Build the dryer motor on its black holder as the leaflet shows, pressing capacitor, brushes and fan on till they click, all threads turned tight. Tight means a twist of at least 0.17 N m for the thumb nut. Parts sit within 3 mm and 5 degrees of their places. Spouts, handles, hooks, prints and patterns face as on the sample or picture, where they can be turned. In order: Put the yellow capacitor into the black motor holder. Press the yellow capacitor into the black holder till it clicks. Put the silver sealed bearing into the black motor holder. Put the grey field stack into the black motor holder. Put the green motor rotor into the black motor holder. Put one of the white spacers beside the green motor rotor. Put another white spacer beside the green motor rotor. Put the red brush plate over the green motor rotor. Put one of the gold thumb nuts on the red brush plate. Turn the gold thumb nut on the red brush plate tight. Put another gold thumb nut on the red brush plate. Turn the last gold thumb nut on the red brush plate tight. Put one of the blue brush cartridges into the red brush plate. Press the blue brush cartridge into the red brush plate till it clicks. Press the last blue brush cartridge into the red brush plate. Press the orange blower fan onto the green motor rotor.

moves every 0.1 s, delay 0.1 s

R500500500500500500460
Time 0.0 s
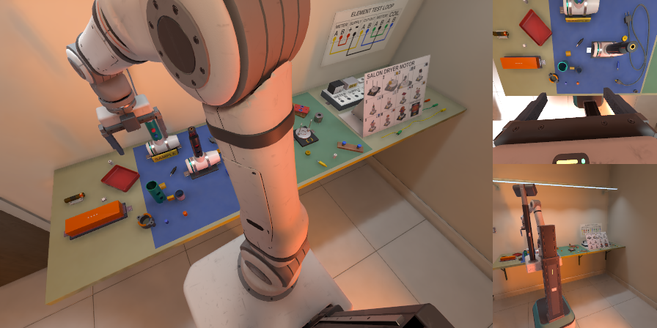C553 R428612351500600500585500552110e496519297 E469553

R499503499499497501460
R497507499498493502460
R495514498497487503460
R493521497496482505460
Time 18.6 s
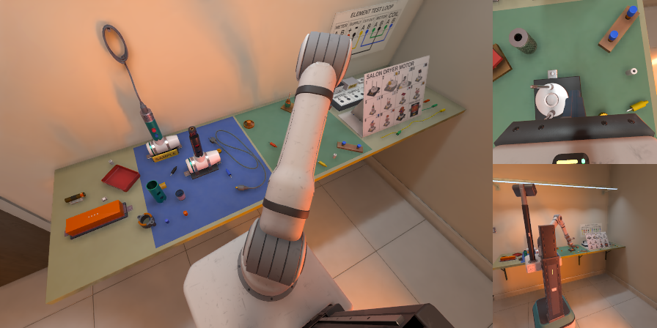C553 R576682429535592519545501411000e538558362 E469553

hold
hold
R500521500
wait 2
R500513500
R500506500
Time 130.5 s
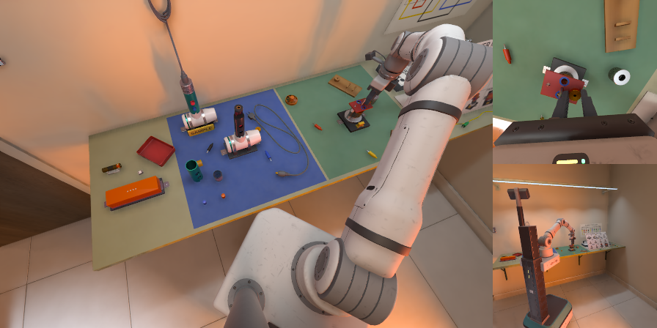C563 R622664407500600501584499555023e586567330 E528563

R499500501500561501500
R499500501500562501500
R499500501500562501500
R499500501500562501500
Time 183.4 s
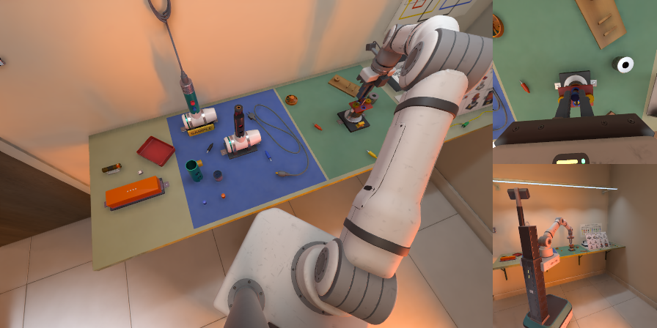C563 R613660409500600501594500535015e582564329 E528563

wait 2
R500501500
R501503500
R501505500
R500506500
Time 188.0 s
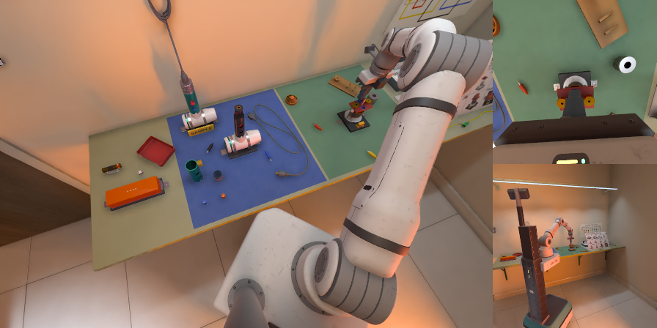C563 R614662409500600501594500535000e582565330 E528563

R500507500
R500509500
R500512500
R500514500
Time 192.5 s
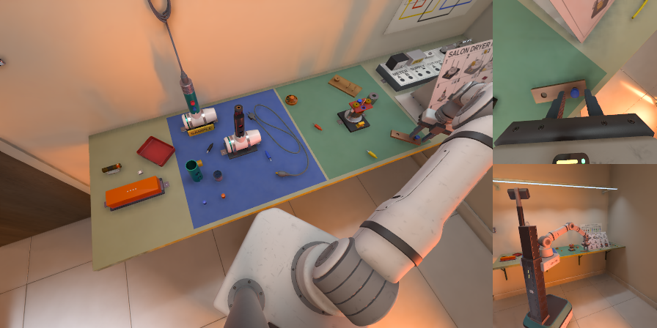C563 R674682374500600501589500454037e616581316 E528563

hold
hold
hold
hold
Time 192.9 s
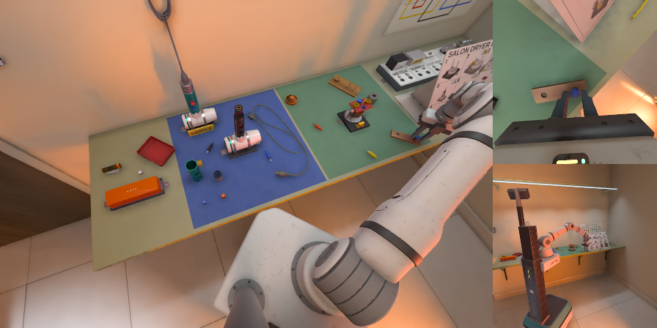C563 R674682374500600501589500454017e616581316 E528563

hold
hold
hold
R500490500
R498479500500499500500
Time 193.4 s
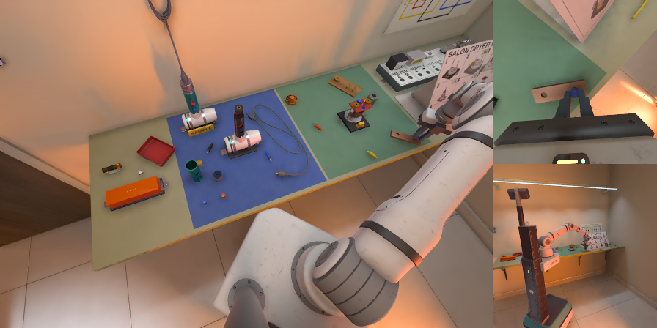C563 R673681374500600500589500454015e615580315 E528563

R490466505501494499500
R478462510502489499500
R461467519504483498500
R448477524505479499500
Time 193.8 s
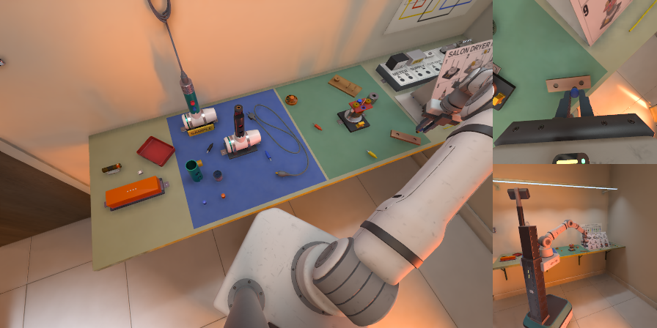C563 R666668378501600504594500467015e609568315 E528563

R440482527504477499500
R440481527502477500500
R440478526500477500500
R442476526498477501500
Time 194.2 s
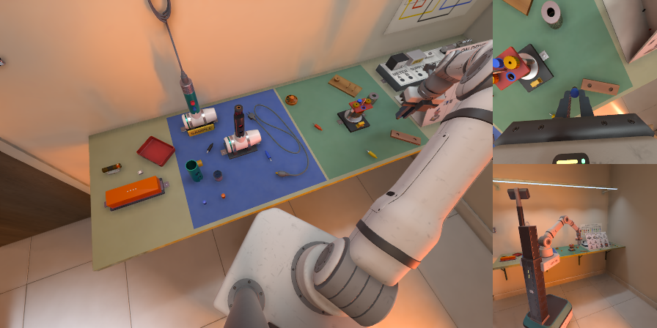C563 R642660389501600508600499498015e596557317 E528563

R443474525496478500500
R447476524495478500500
R457493519496481499500
R471513513497485500500
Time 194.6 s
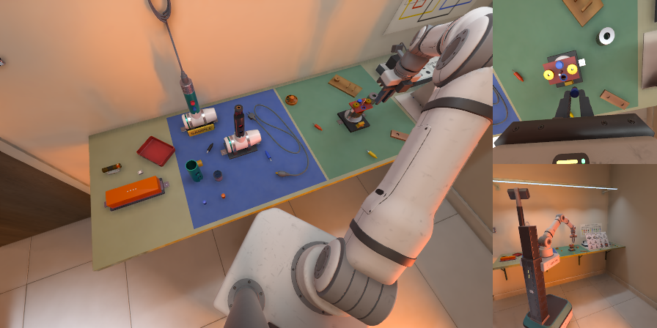C563 R621652398500600502596499528015e584554321 E528563

R486523506498492500500
R495519503
R499511499500499500500
hold
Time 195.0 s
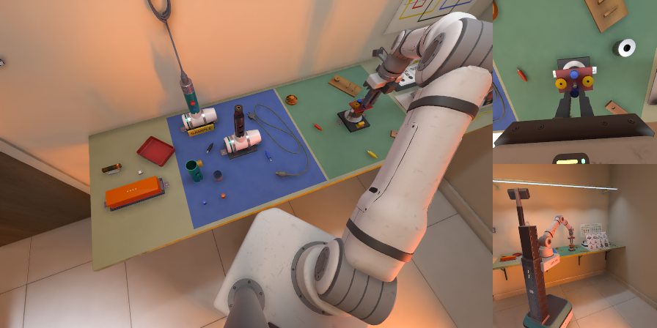C563 R617660399500600500594500535015e583558325 E528563

R501500500
hold
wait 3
R501501500
R501502499
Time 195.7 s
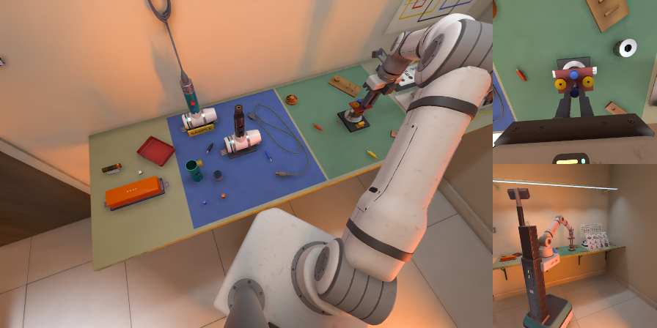C563 R617660399500600500594500535015e583558325 E528563

R501504499
R501505499
R500506500
R500506500
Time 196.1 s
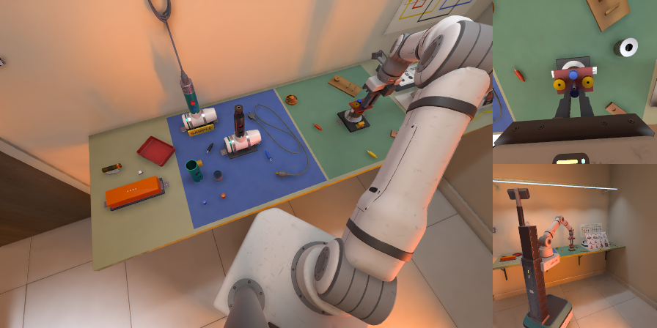C563 R618662399500600500594500535015e584559325 E528563

R500506500
R500507500
R500509500500500500500
R500510499
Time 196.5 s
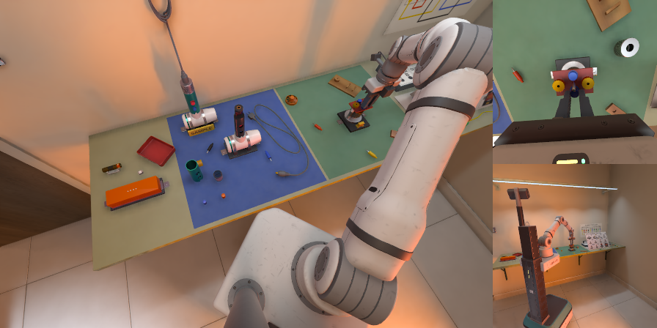C563 R618664400500600500594500535015e584560326 E528563

R500509500
R500511500
R500513500
R500515500
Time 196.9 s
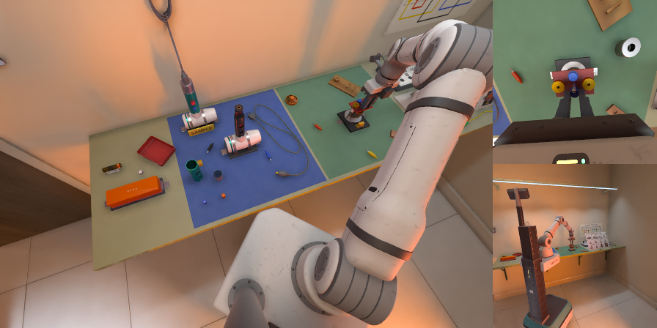C563 R618664400500600501594499535015e584560327 E528563

R500517500
R500519500
R501501501500500500500
R500501501
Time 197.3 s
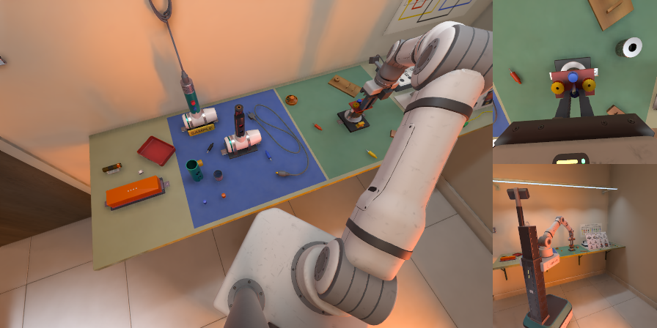C563 R618665400500600501594499535015e585561327 E528563

hold
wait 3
R500501500
R500500500500501500510
R500500500500501500506
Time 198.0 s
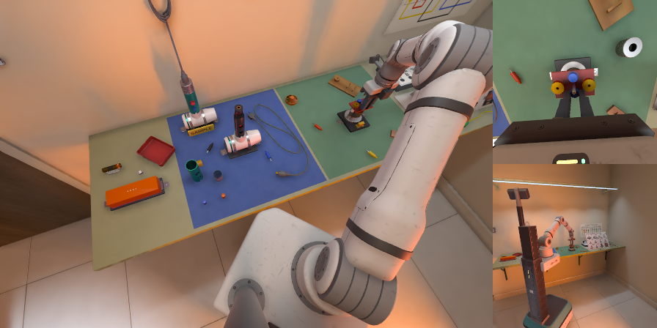C563 R618665399500600501594500535015e584560326 E528563

R500500500500500500500
hold
hold
hold
R500489500
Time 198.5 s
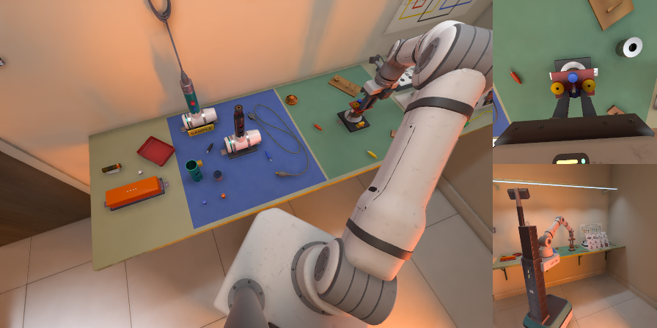C563 R617665399500600501594500535021e584560326 E528563

R497477501501501500518
R485467507505505501500
R469469515509509503500
R452484524513512504500
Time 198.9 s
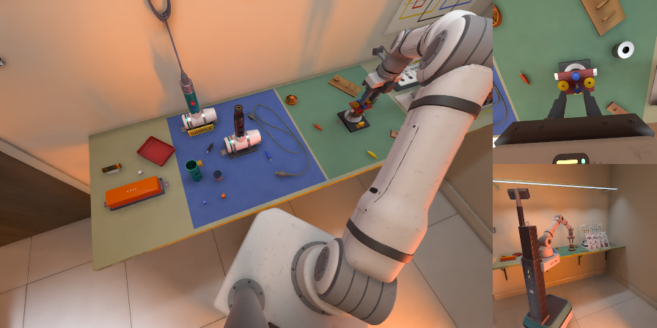C563 R612655402499600507596499529039e580554323 E528563

R440502529514513504500
R435513531514514503500
R434514531513515502500
R435513530512516501500
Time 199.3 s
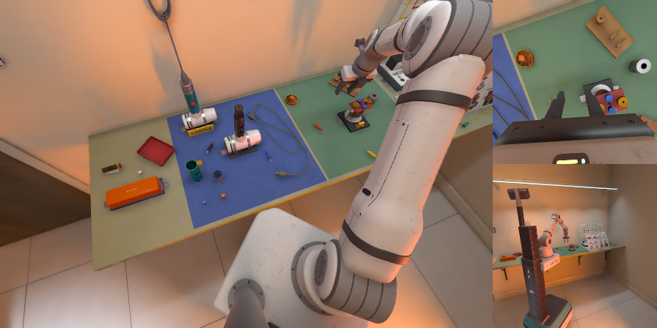C563 R587658414498597526599500510039e569550324 E528563

R435512529510515500500
R435510529509515500500
R437509528509515500500
R448516523508513500500
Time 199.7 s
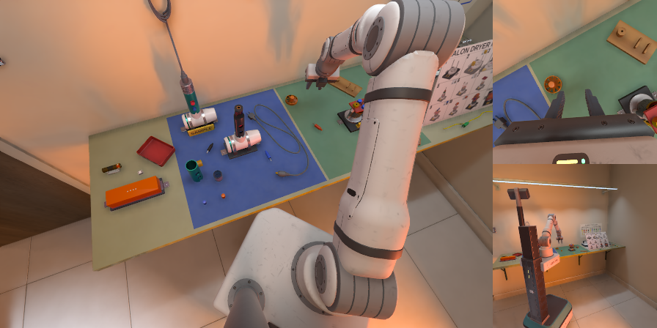C563 R562662425505592538599500489039e554553328 E528563

R462525517507510499500
R480527509504507499500
R492521504
R499511501
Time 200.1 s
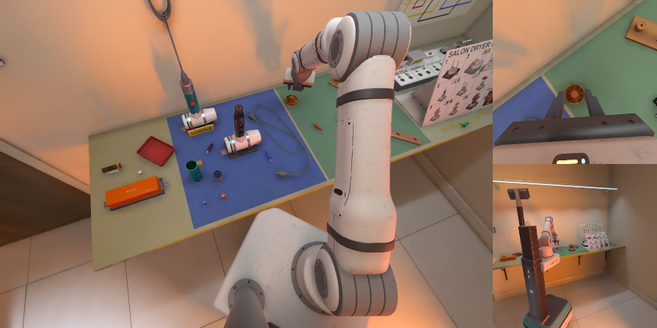C563 R551671430510590543598499479039e547559333 E528563

R500505500501500501500
R500500500
hold
hold
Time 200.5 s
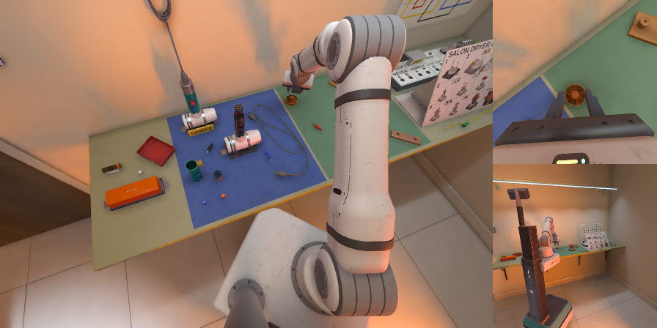C563 R551672430509590543598500479039e547560334 E528563

hold
R500507501
R500514501
R499522502
R499524501
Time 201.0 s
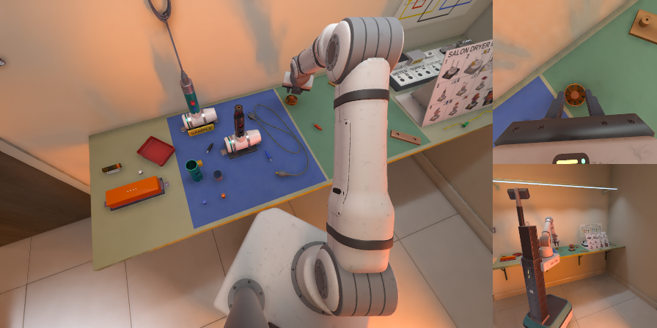C563 R551676430509590543598500479039e547563335 E528563

R500520500
R500514500
R500506500
hold
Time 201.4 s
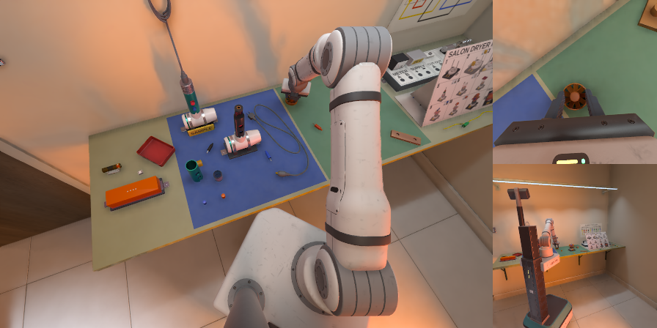C563 R551683431509590543598500479039e547567338 E528563

hold
R500500500500500499461
R500500500
hold
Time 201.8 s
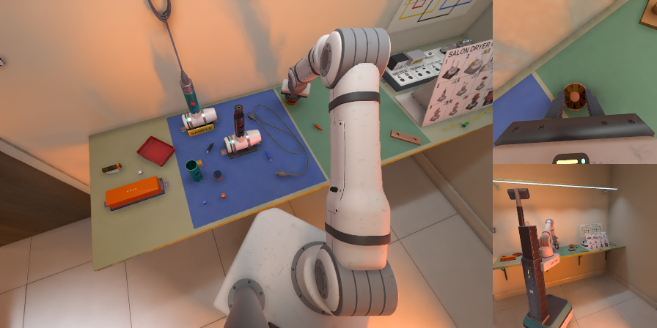C563 R551684431510590543598500479039e547567338 E528563

hold
hold
hold
hold
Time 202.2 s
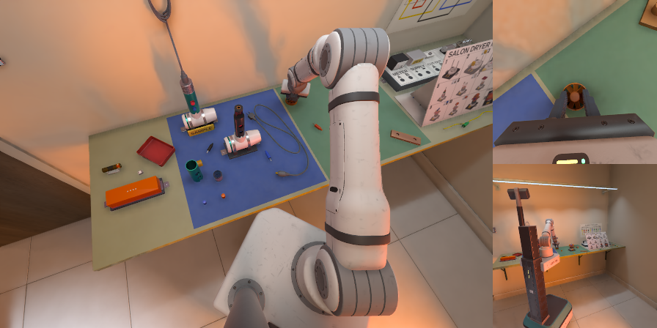C563 R551684431510590543598500479021e547567338 E528563

hold
hold
hold
R501489500
R503476499500501500500
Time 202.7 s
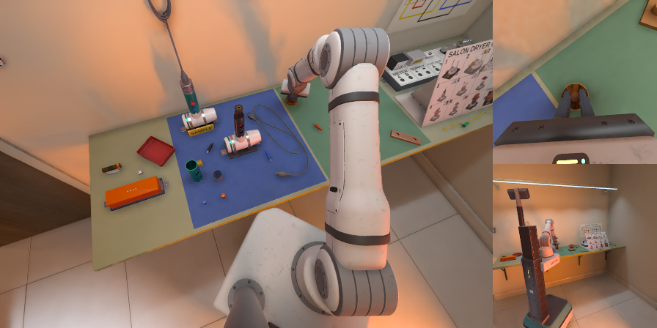C563 R551683431510590543598499479017e547567337 E528563

R514463494500502501500
R527458488499503501500
R545462482499503500500
R557470477499504500500
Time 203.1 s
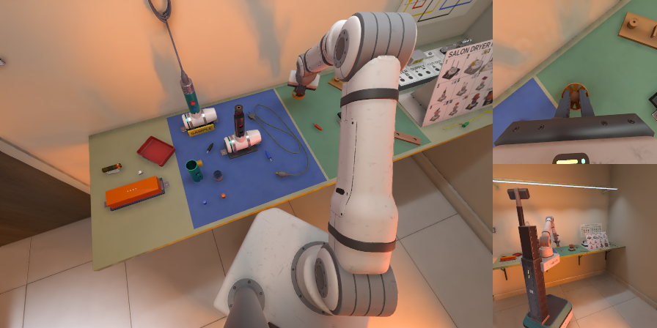C563 R561667427511590543597500476017e552556331 E528563

R563474474499504500500
R563472475499504500500
R562470475500504500500
R561470475500505500500
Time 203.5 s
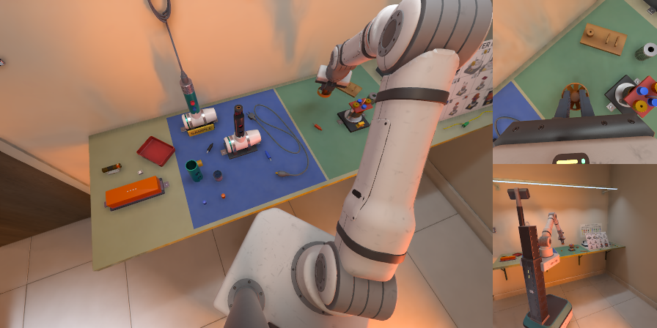C563 R586657417513590541595500470017e564546321 E528563

R561469475500505499500
R559471476501505499500
R552485478501504499500
R543503482500503500500
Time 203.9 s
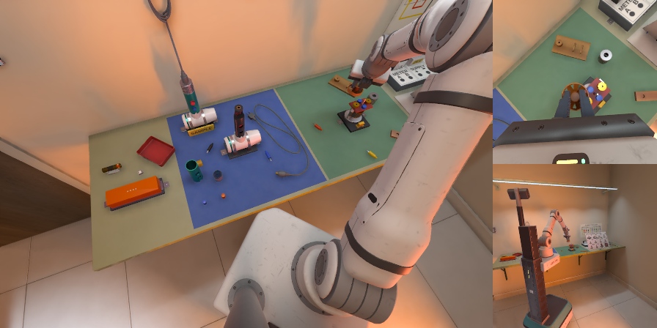C563 R609646408516589542593500464017e573540313 E528563

R526515490500502500500
R511518497
R501511499500501499500
hold
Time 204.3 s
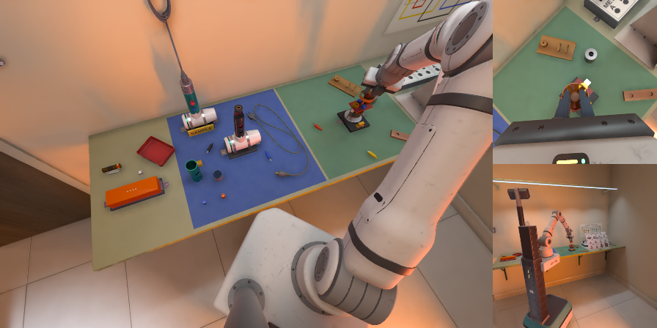C563 R616652405517590541593500462017e577543313 E528563

hold
hold
R500501500
R501502500
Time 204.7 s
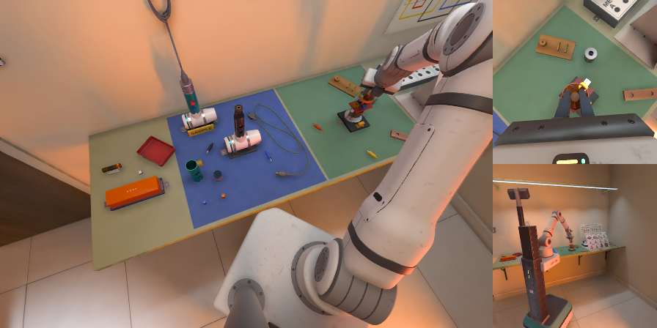C563 R616652405517590541593500462017e577543314 E528563

R501503500
R501504500
R500505500
R500506499
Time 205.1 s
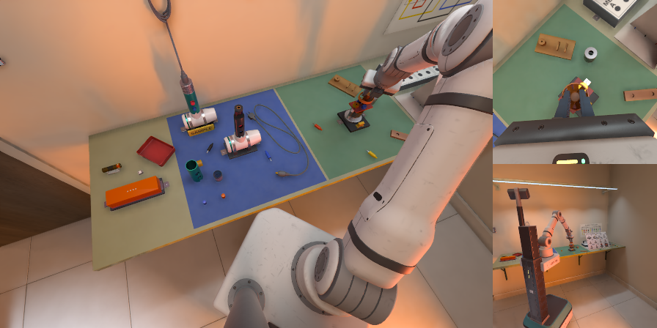C563 R616654405517590541593500462017e577543314 E528563

R500506499
R500506500
R500506500
R500506500
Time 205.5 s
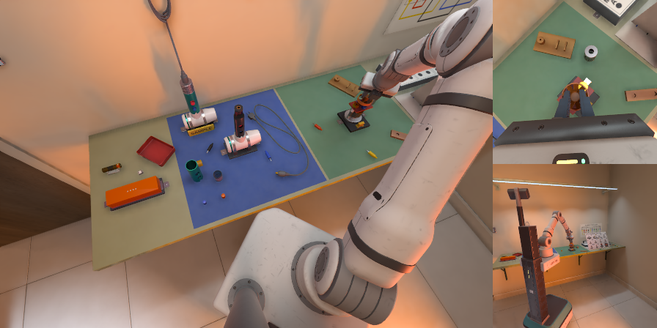C563 R616656405517590541593500462017e578545315 E528563

R499506500
R499508499
R500510499
R500512499
